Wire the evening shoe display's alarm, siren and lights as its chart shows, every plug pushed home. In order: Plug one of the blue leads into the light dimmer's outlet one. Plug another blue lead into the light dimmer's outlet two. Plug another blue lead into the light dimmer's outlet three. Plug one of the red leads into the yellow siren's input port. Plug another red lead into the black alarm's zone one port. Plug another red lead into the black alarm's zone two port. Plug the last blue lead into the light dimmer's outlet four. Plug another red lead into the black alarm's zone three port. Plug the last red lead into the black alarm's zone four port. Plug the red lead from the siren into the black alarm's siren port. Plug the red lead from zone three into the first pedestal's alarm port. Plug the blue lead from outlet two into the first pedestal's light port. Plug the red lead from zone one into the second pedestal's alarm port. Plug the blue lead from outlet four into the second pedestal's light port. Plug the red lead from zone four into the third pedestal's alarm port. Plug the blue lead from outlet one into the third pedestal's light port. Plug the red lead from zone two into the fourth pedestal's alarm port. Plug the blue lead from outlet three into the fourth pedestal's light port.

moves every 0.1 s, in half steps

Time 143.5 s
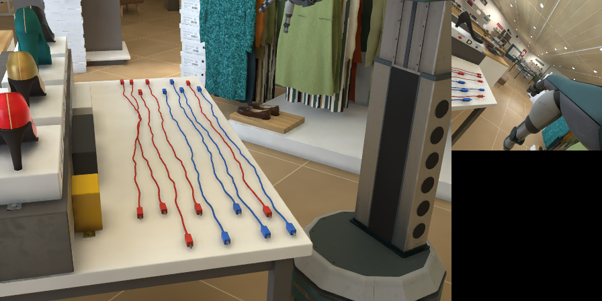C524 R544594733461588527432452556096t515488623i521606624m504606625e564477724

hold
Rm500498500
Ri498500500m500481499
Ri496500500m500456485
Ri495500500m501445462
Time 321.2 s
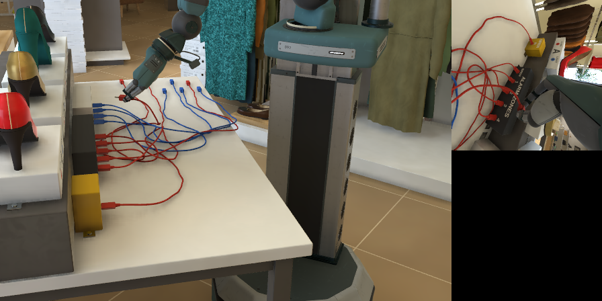C524 R440618588437571532473519406001t515535624i517557625m507545563e507490615

R519496387503474499500
R520496388501476498500
R519496387501476498500
R519498387502476501500
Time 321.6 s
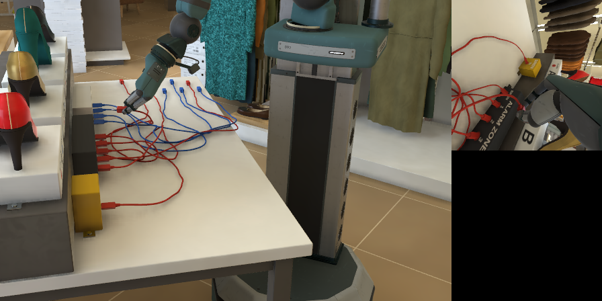C524 R443617565433571522491521403001t515535624i517557625m507545563e511492605

R519498387500478500500
R519496387500480500500t503516494i502485494
R520496388503480499500
R520498390503480499500
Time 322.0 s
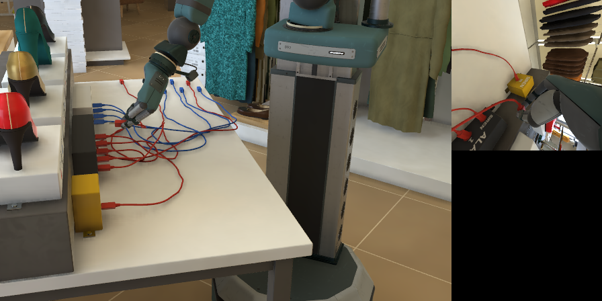C524 R446616541431571512506523403001t516535624i516557625m507545563e513495596

R520496390500482500500
R520496390500482500500
R520496390500482500500
R518496389500484500500
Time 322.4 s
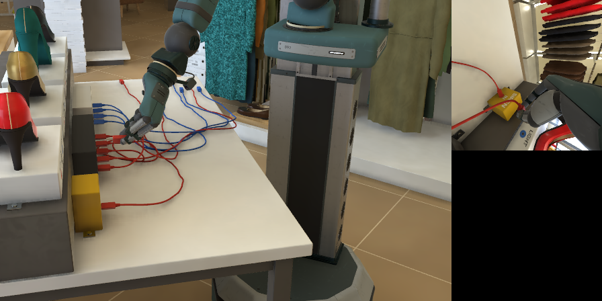C524 R450616517429571504519524405001t516535624i516557625m507545563e515501587

R515498390500486500500
R509500390500486500500
R501500389500488500500
R489504403500492500500
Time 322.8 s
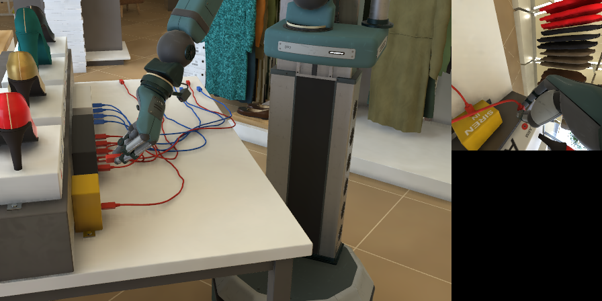C524 R450616493429571498527525407001t516535624i516557625m507545563e516512577

R473510431
R467510459499500502500
R469508479
R480506492
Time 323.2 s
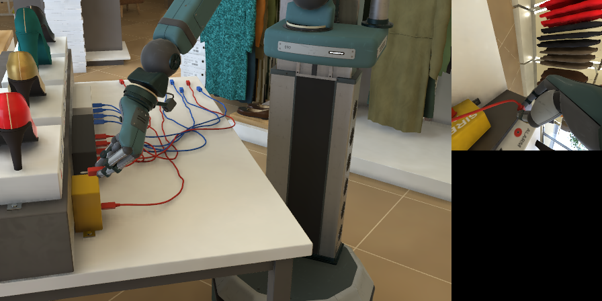C524 R443618485429570498527525407001t516535624i516557625m507545563e513523573

R488504497
R493500497t503513496i502488496
Rt502508498i501493498
Rt502506498i501494498
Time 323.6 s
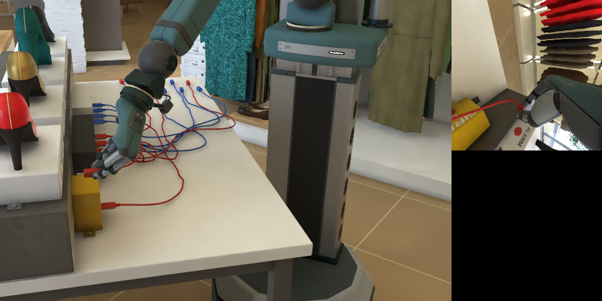C524 R442618485429570498527526407002t516535624i516558625m507545563e513525572

hold
hold
Ri500494498
R500500500500502500500
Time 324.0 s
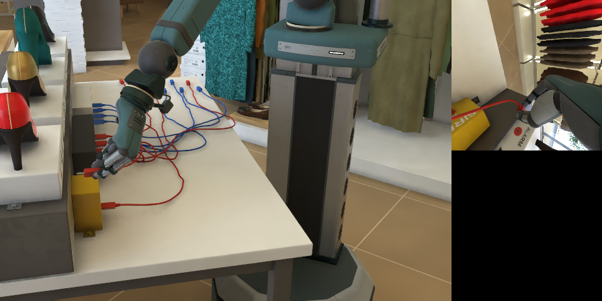C524 R442618485429570498527525407003t516534624i516558625m507545563e513525572

R499500502
R494502504499504497500
R487504506498508495500
R481504510495512491500
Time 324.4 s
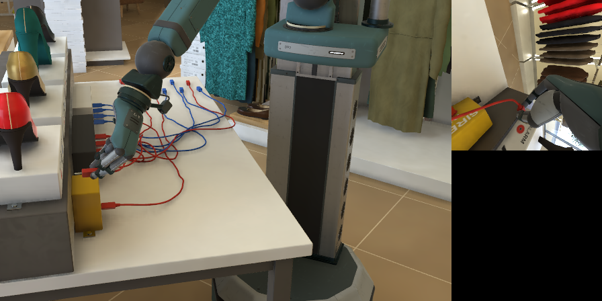C524 R440619486431572500524523406003t516534624i516558625m507545563e512525572

R480504512495514491500
R486504509497512492500
R490502505498508495500
R493500502
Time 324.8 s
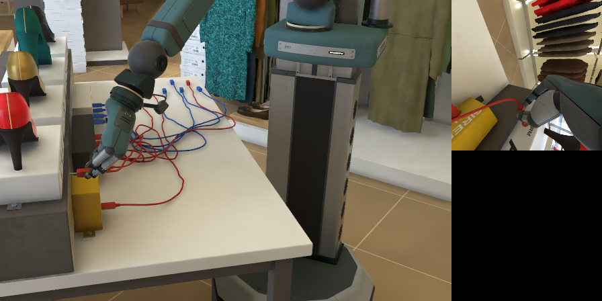C524 R438620488435575504517520404003t516534624i516558625m507545563e510527573

R497500503
hold
hold
hold
R499500497504498500500
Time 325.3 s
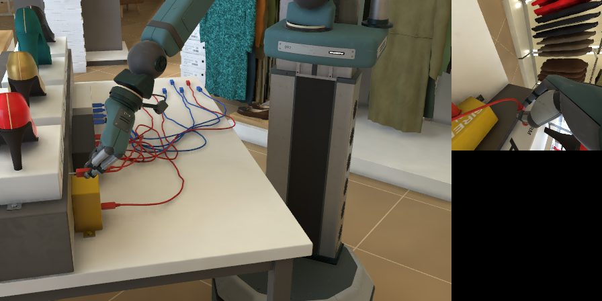C524 R437620488434575504517520404003t516534624i516558625m507545563e510527573

R497500497507496498500
R495500496509496499500
R494500498507496498500
R493500497504498500500
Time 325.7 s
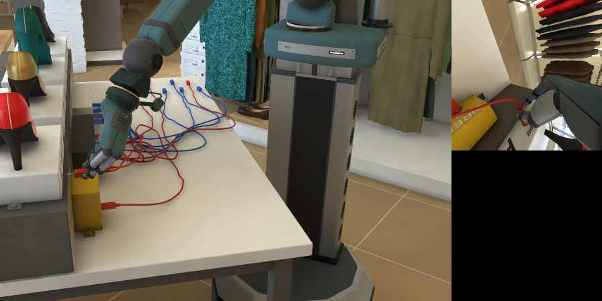C524 R437620487435576506521525405003t516534624i516558625m507545563e509529573

R489500496
R488500497
R488498497
R490498498502498501500t501508498
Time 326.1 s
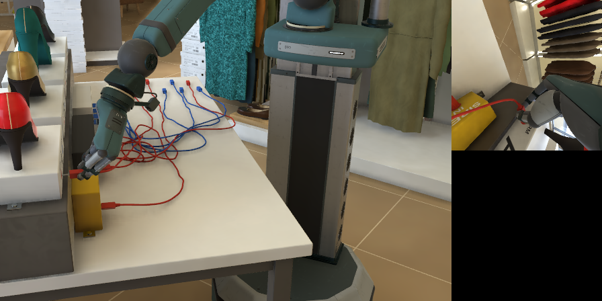C524 R434620487435575507521526406003t516534624i516558625m507545563e509532572

R492500499
R494502500
R496500499500500500500t500508498i501493498
Rt500510497i502492497
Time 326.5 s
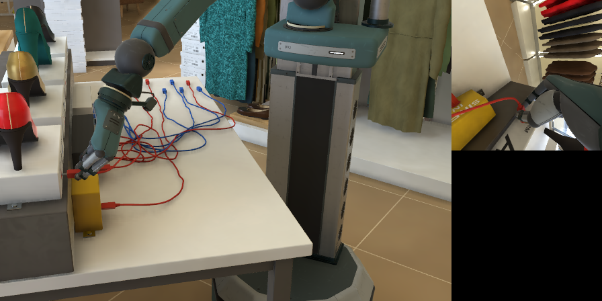C524 R433620487434575507521527406002t517534624i516558625m507545563e508534572

Rt500512497i502490497
Rt500513496i502488496
Rt500514495i502487495
Rt500516494i502485494
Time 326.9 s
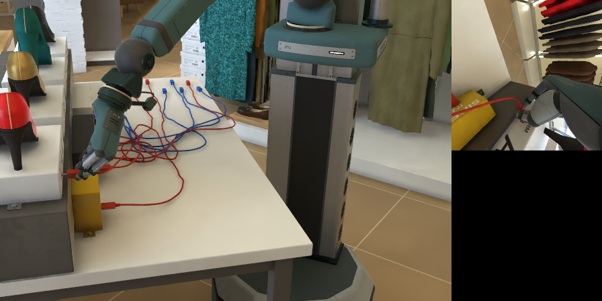C524 R433620487434575507521527406001t517535624i517558625m507545563e508534572

R496500499t501520493i503481492
R490500498504498500500t501526489i504475488
R486500499508494501500t502527488i504474487
R482500497510492502500i504473487
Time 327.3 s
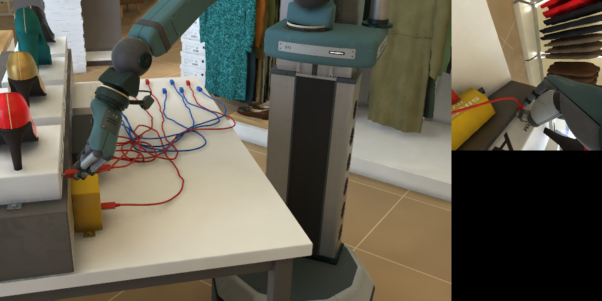C524 R432620486434575508523530408000t517536624i517557625m507545563e507536572

R481500499511492500500t502527488
R481498499509494499500
R478500500506496500500
R478502502504498501500
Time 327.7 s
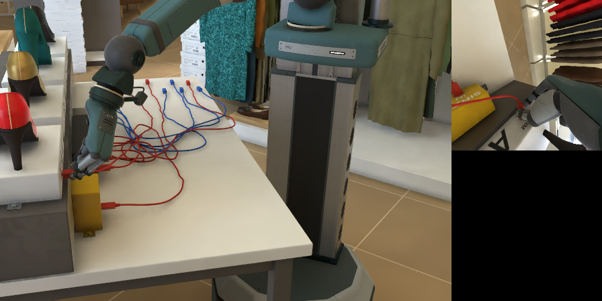C524 R430619486434574510528537411000t518536623i516557625m507545563e506543571

R482500502502498501500
R482500502504498501500
hold
R482500502495504502500
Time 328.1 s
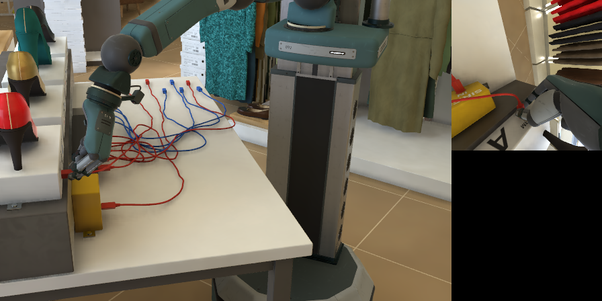C524 R430619486434574511530539413000t519537623i516558625m507545563e506546571

R485500500488510502500
R492502499487510501500
R497502501488508502500
R503502499488508502500
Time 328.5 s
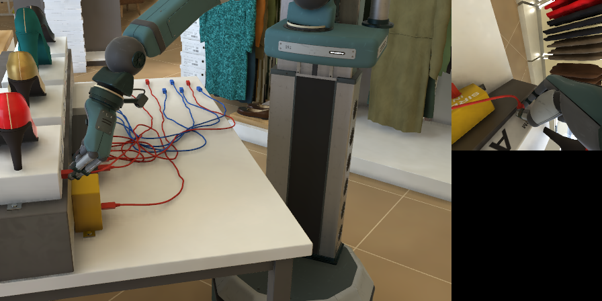C524 R430619486434575509524532408000t518536623i516558625m507545563e507540572

R504502500489508500500
hold
R503502499
Rt502519493i504479491m500501499
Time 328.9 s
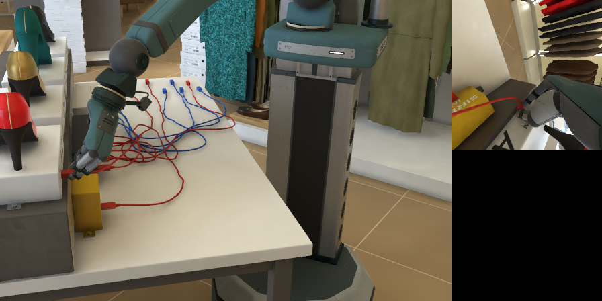C524 R431620486434575508521528406000t516536623i516558625m507545563e507537572

Rt503521492i504477490
Rt502516494i503483493
R499502497t500505498i500495498m500499501
Rt499500500i499502500
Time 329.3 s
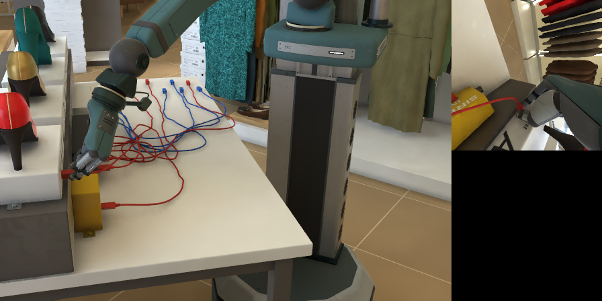C524 R431620486434575508521528406002t517535624i516557625m507545562e507537572

R498500499t500498500i500504500
R501496498t500496500i499506500
R513482499500498500500t499496500i499506500m500498503
R527468502t499496500m500499507
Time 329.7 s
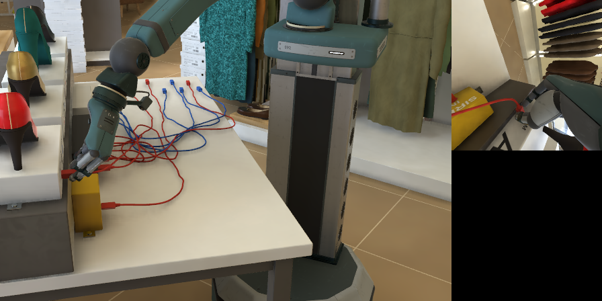C524 R432618486434575507522528406009t516530624i515563625m507544564e508535572

R538456517498498499500t499498500m500499505
R539454537t499500500
R528468571498504499500m499500502
R513486598498510499500
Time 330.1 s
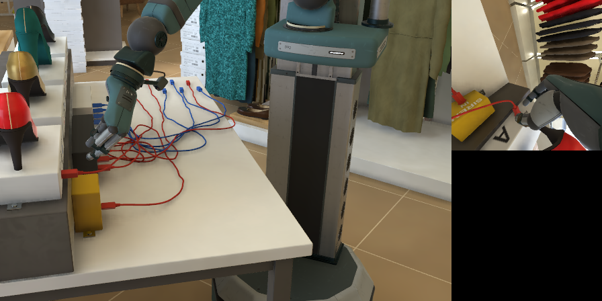C524 R439610494434575506521527406011t515529624i515565625m507543569e512517577

R507498608498512499500i500499500m500500502
R504506609498512499500m500500502
R502510610498514499500m500500502
R502512610498514499500m500500502
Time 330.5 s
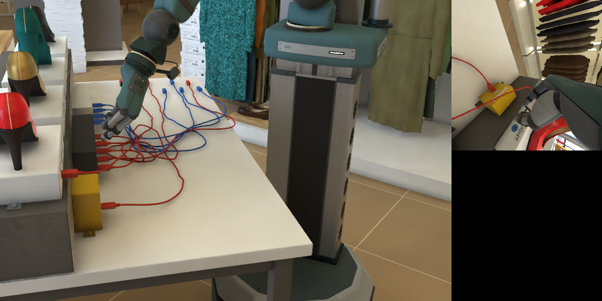C524 R441610517435575511512524404010t515529624i515565625m506543571e513503587

R501514612497514501500m500500502
R499516611497516501500
R500518610497516501500m500501502
R500518610497516501500
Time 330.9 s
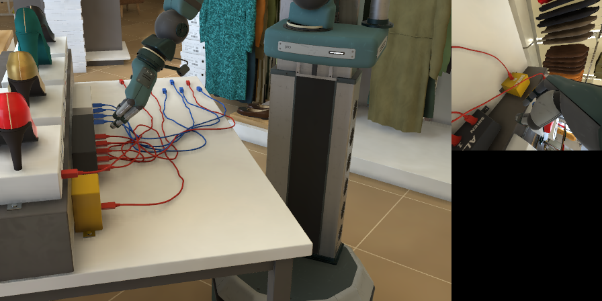C524 R442614541435574516501522402010t515529624i515565625m506543573e513496596

R500518610497518501500
R502518610497520501500
R502518610497520501500
R500516610497520501500
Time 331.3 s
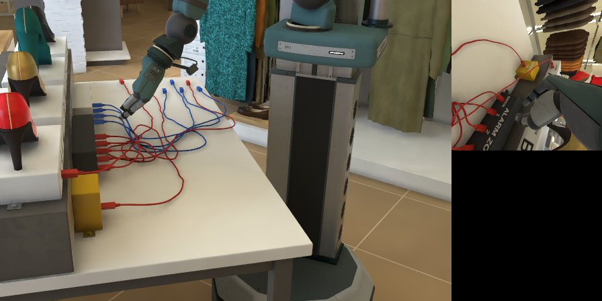C524 R443618565437574523487519403010t515529624i515565625m507543574e510492604

R499516611497522501500
R501518612497522501500
R501518612497524503500
R499518611497524503500
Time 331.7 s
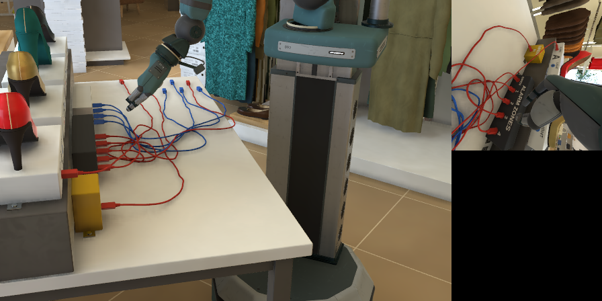C524 R444621588441574531470516406010t515529624i515565625m507543574e507492612

R499518611497526503500
R501518612497526503500
R501516612499526504500
R502516610499528504500
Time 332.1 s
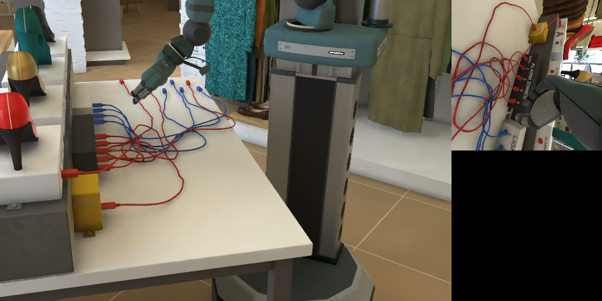C524 R444625612446574540452513413010t515529624i515565625m507543574e501493621

R501518612499528504500
R501518612499530504500
R501516612499530504500
R501516612499530502500
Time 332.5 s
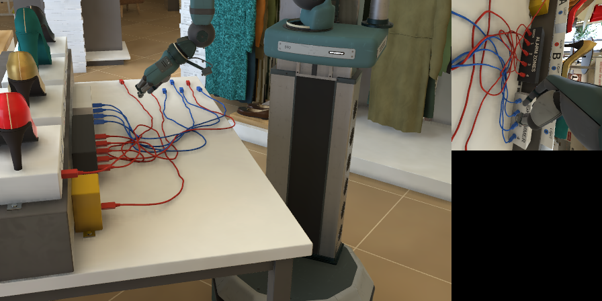C524 R445629635454574549434509425010t515529624i515565625m507543574e496497633

R501518612499530504500
R503518613499530504500
R503516613500530504500
R503516613500528504500
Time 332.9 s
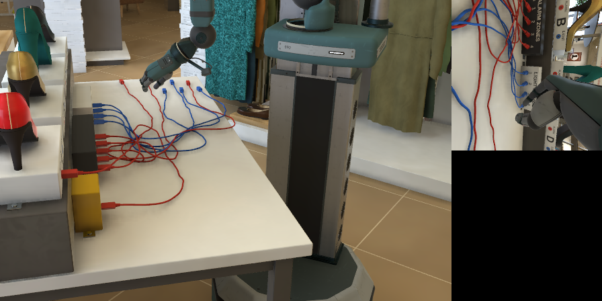C524 R446632659464574558419506441010t515529624i515565625m507543574e493501647

R501516612500528504500
R501518612499528504500
R501518612499528502500
R503516613501526503500
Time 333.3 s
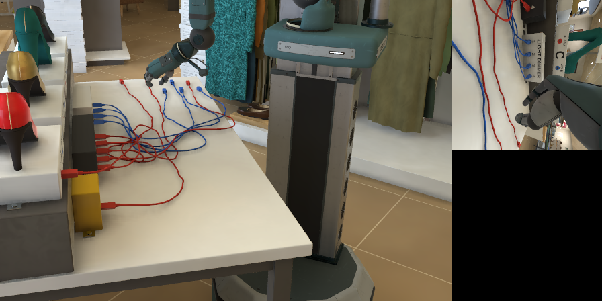C524 R447636682475573563409504460010t515529624i515565625m507543574e492506661

R504516611500526504500
R504518611500524504500
R504522611501524503500
R503526607501522503500
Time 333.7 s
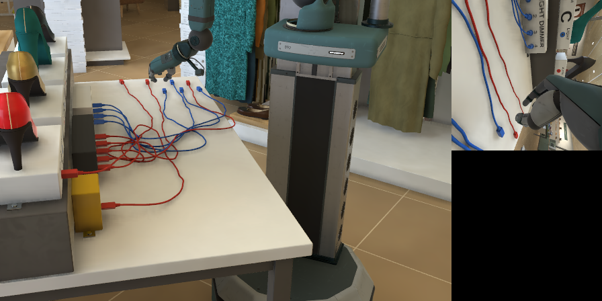C524 R448640706485573567403501477010t515529624i515565625m507543574e494512674

R504528588501516503500
R503528563502512501500
R503524542500508500500
R502520527500506500500
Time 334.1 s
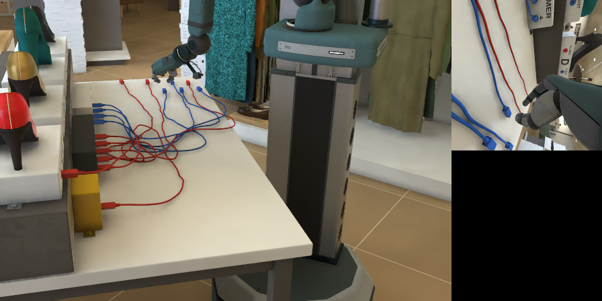C524 R449646721491573568401500487010t515529624i515565625m507543574e495519682

R500512515
R500506506
R501502503
hold
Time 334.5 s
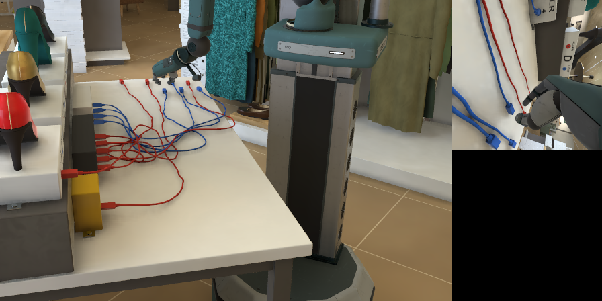C524 R449648723492573568401500488010t515529624i515565625m507543574e495521683

hold
R500502500
R499516502498500495500
R499530504494498489500
R499530504495498490500
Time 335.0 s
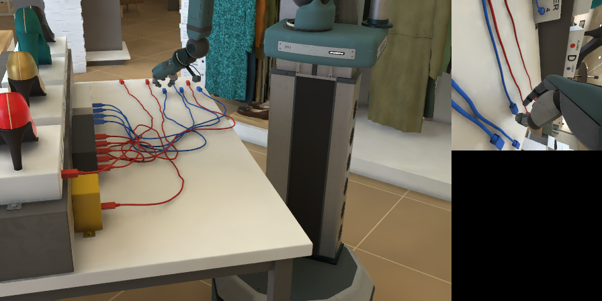C524 R449652723495574567401504488010t515529624i515565625m507543574e495523684

R499526502498500495500
R497518501499500497500
R498510499
R500504500
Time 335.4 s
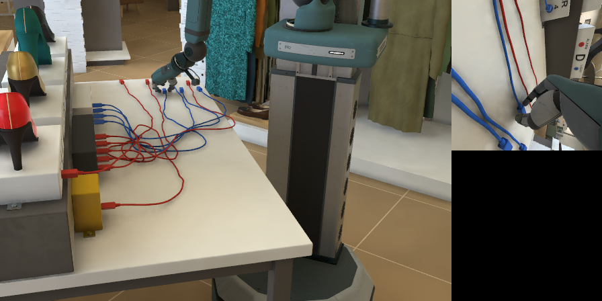C524 R449656724497575566401507487010t515529624i515564625m507543574e494526685

hold
hold
Rt500504500i500495500
hold
Rt500504500i501495500
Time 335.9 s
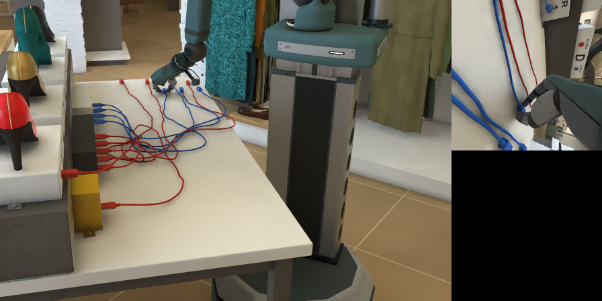C524 R449656724496575566401507487006t515532624i515562626m507543574e494526685

Rt500504500i501494500
Rt500504500i501494500
Rt500504500i501493499
Rt500503499i501494498
